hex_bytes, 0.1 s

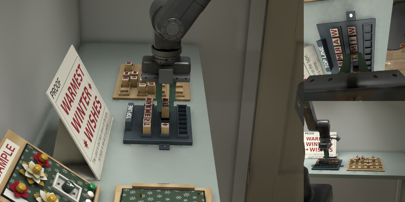R 37 542 1088, 0 100 0, 100 0 -4, 17. Base. Camera 597, 0 44 90, 100 -1 0

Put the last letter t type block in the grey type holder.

801801835800800800E8C800800800
